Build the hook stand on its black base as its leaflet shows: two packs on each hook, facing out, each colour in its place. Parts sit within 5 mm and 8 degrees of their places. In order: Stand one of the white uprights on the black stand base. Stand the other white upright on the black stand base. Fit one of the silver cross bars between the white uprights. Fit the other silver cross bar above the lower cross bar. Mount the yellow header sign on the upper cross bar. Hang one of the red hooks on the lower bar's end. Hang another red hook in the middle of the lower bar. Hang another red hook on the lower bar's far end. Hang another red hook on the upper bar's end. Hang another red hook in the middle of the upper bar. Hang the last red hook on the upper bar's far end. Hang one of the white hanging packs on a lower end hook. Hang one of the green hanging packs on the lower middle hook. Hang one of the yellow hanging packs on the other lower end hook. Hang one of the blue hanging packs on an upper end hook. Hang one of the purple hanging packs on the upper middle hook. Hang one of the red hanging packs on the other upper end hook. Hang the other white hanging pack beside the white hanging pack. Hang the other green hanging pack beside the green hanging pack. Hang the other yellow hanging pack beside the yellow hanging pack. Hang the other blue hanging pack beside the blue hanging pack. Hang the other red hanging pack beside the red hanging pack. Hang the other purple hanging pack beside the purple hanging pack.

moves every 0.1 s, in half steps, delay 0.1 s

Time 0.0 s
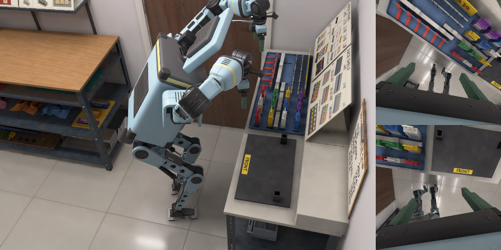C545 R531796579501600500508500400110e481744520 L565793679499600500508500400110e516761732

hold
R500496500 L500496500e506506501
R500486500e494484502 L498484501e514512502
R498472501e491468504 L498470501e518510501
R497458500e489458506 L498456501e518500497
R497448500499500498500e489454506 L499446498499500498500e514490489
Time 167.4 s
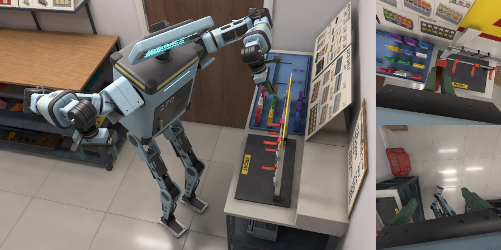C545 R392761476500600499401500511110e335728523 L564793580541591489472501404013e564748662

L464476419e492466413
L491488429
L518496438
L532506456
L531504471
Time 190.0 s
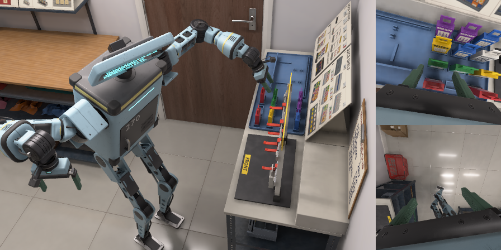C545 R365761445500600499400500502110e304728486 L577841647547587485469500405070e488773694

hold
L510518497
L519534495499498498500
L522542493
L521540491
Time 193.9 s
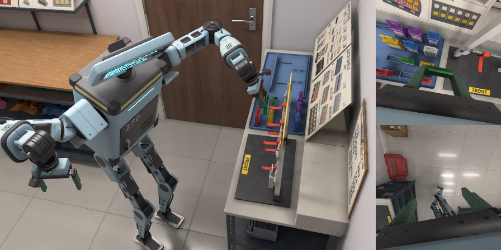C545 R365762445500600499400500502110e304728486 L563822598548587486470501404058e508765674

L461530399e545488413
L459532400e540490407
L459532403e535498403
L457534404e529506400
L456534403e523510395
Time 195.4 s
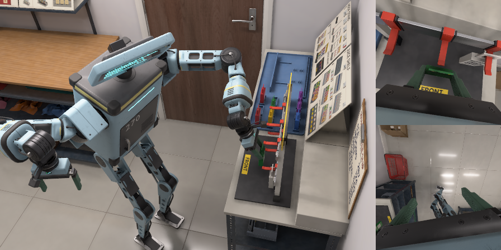C545 R365762445500600499400500502110e304728486 L550842536548587487472502404058e524769615

hold
hold
L515502496
L531504491501500502500
L540504490
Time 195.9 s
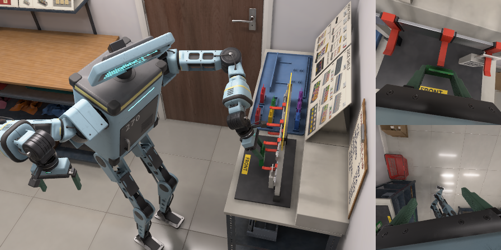C545 R365761445500600499400500502110e304728486 L551842536549586487472501404058e524769615

L542504489
L536504491498502501500
L527502492
L521502494500500500500
L514504495
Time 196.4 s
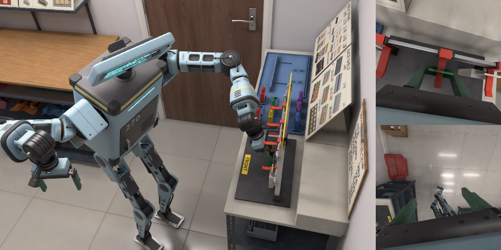C545 R365761445500600499400500502110e304728486 L561843533548587487472501404058e523771612

L508506497
L504506499
hold
hold
hold
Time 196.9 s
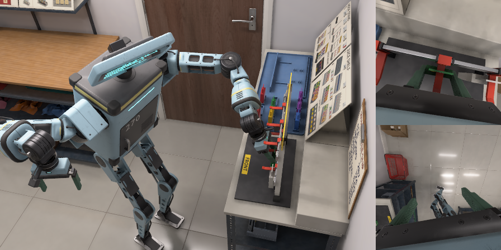C545 R365761445500600499400500502110e304728486 L563844532548587487472501404058e523772611

L500500500500500500512
hold
hold
hold
hold
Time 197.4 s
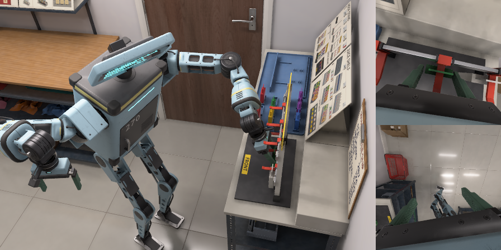C545 R365761445500600499400500502110e304728486 L563844532548587487472501404070e523772611

hold
L479484506e502482509
L457468513e503470520
L433462521e503470528
L418470527502500499500e503478530
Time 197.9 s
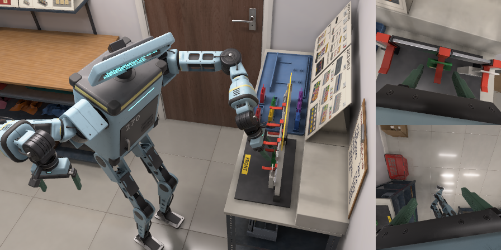C545 R365761445500600499400500502110e304728486 L557840534548587487472501404070e523769613

L420478530e502484526
L433486531500500500500e502488526
L461494537
L492496549
L516496571
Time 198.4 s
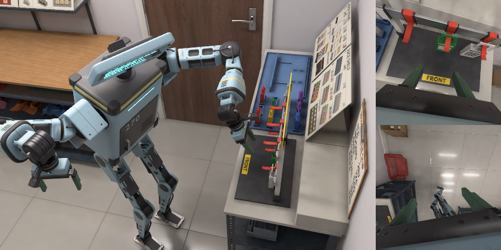C545 R365762445500600499400500502110e304728486 L540836541549586487471501404070e524764621

L528496589e496496594
L533496600500502500500e487494602
L534496605e479498609
L533496603e472504609
L533498603e466508604
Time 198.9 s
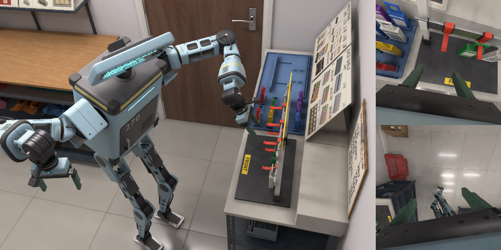C545 R365761445500600499400500502110e304728486 L547834568548587486471501404070e521764646

L533494603e457508603
L534496605e451510600
L533496603
L531496597500502500500
L527496582
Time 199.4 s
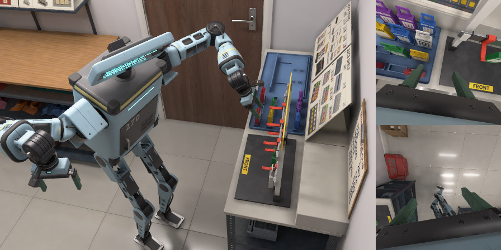C545 R365762445500600499400500502110e304728486 L555833595548587485470500405070e509767672

L524502565
L526518541
L529536521
L528540507
L522534499
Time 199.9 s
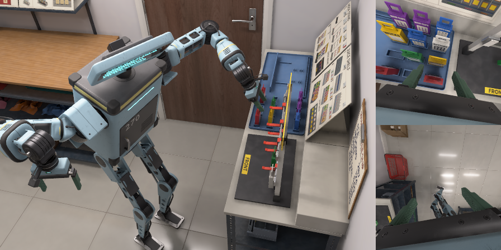C545 R365761445500600499400500502110e304728486 L562838608547587485470500405070e501770682

L510518497
L502506499
hold
hold
L510516497501500502500
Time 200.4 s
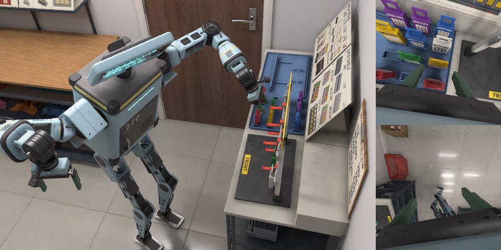C545 R365761445500600499400500502110e304728486 L564841608548587485470500405070e503770680

L519534495
L522542493
L521540491500498500500e523500470
L518534491
L515526494
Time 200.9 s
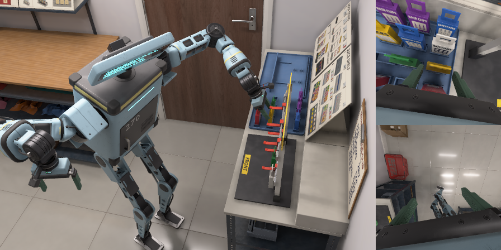C545 R365762445500600499400500502110e304728486 L569850606547587486470501404070e508770675

L507516500
L503504500
hold
L500500500500500500496
hold
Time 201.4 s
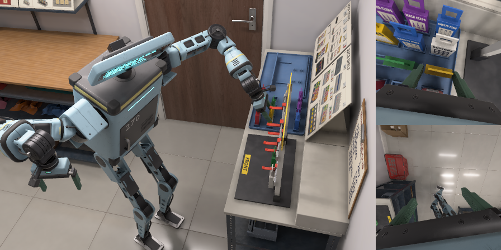C545 R365761445500600499400500502110e304728486 L571853606547587486471501404070e509771672

L500500500500500500496
hold
L500500500500500500496
hold
L500500500500500500496
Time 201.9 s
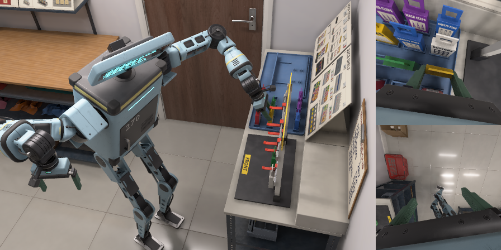C545 R365761445500600499400500502110e304728486 L571853606547587486471501404059e509771672

hold
L499500498500500500496
hold
L500500500
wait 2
L500472500
L500442500
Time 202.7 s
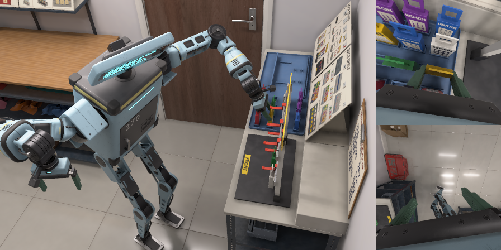C545 R365761445500600499400500502110e304728486 L571853606547587486471501404058e509771672

L500416500
L498404501
L498404501
L498416497
L494440492
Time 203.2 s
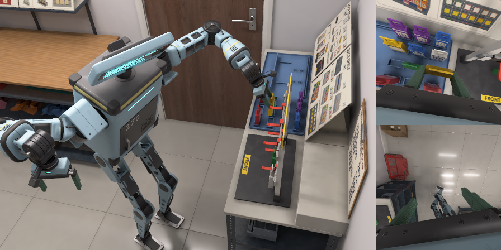C545 R365761445500600499400500502110e304728486 L571829606547587486470500404058e505768678

L489466483
L481496465e514488482
L469518446e523488467
L457532430e530490457
L450540420
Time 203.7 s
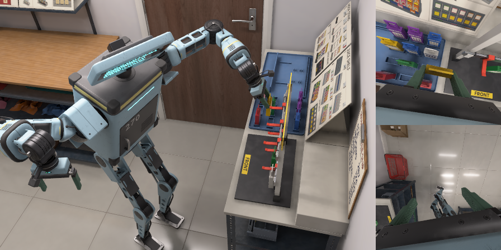C545 R365761445500600499400500502110e304728486 L565826597547587486471501404058e508765674

L447542414
L447538414
L448538419500498500500
L453532428e529500425
L465526444
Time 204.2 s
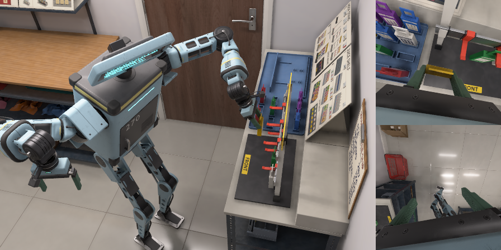C545 R365761445500600499400500502110e304728486 L553835577548587487471501404058e518765657

L483518458
L511518464
L535514463
L540512470
L533508477
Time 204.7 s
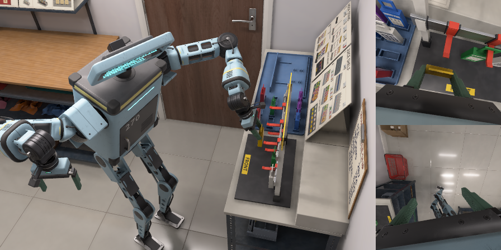C545 R365761445500600499400500502110e304728486 L553841563548587487472501404058e522766643

L519502488
L506500498
hold
hold
L516502495e501494492
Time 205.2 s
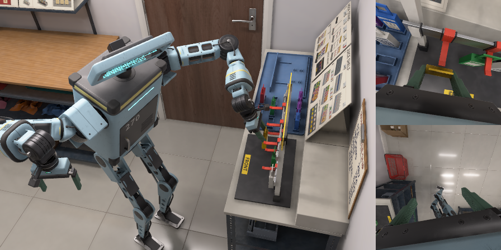C545 R365761445500600499400500502110e304728486 L557842561548587487472501404058e523767640

L532504489e504496485
L540504487498500501500e504500479
L540506487
L537500489
L527504492
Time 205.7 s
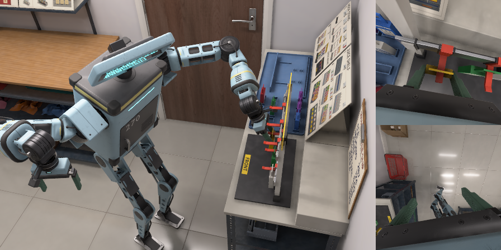C545 R365761445500600499400500502110e304728486 L566843559547587486472500404058e523767636

L520502493500500500500
L514504495
L508506497
L503506498
L502504499
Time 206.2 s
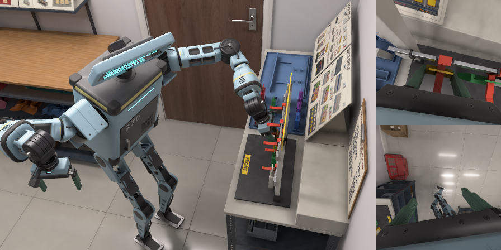C545 R365761445500600499400500502110e304728486 L570844557547587486472500404058e524768633

hold
hold
L500500500501500502512
hold
L500500500
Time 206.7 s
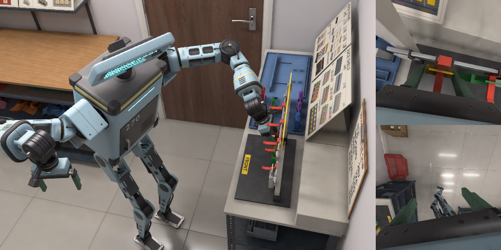C545 R365761445500600499400500502110e304728486 L570845557547587487472501404070e524768633

hold
hold
hold
L480484507
L458468514
L435462520
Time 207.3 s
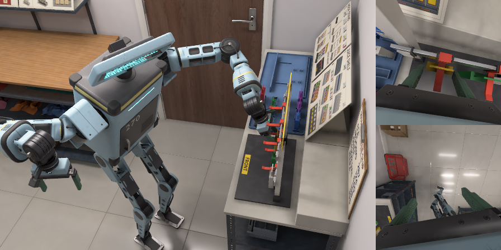C545 R365762445500600499400500502110e304728486 L567842558547587487472501404070e524768634

L421470525e493480538
L422480526502500499500e493482533
L436486528
L464490532500500500500
L495496539
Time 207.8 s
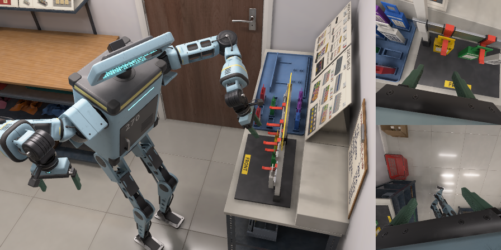C545 R365761445500600499400500502110e304728486 L549836565547587487471501404070e522764644

L525496556
L544496575
L554496584e469502579
L556496590e465502577
L557496592500502500500e463506571
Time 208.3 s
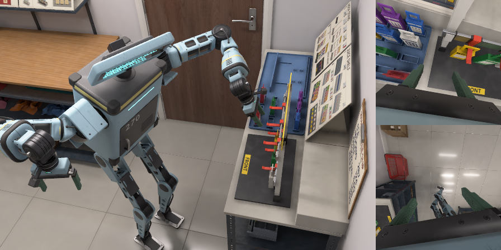C545 R365761445500600499400500502110e304728486 L557835583547587486471501404070e516765660

L557496592
L559494591
L557496592
L556496590502500499500
L551494584
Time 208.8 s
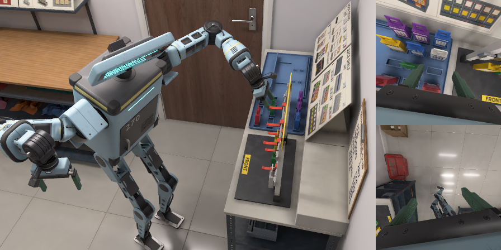C545 R365761445500600499400500502110e304728486 L572834608547587486470500404070e506767677

L543496570
L538502557
L535518533499502498500
L535534516
L528540504500500500500
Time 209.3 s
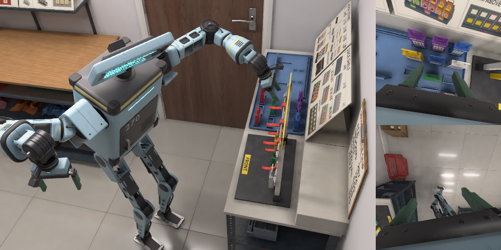C545 R365761445500600499400500502110e304728486 L583836623547587485469500405070e502769682

L520534497
L510518497
L503506498
L500500500
hold
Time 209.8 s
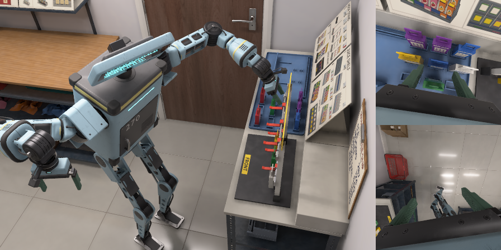C545 R365761445500600499400500502110e304728486 L587841623547587485470500405070e505770678

L502502499e502492499
L509516498
L518532497
L519542495
L521540494500500497500
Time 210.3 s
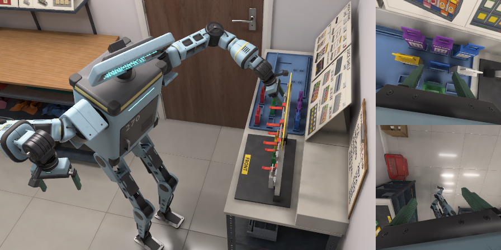C545 R365761445500600499400500502110e304729486 L589846622547587485470500405070e507769676

L518534494
L514526495
L508514497
hold
hold
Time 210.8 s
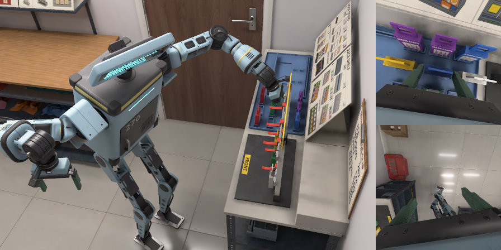C545 R365761445500600499400500502110e304729486 L593853621549586486470501405070e511771670

L500500500500500500496
hold
L500500500500500500496
hold
L500500500500500500496
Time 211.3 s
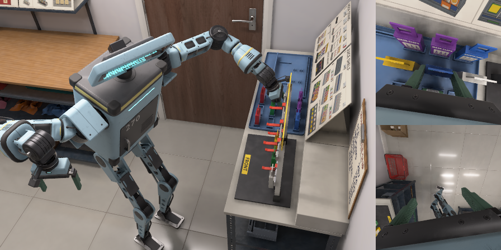C545 R365761445500600499400500502110e304729486 L593853621549586486470501405062e511771670

hold
L500500500500500500496
hold
L500500500500500500496
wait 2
L500472500
L500442500
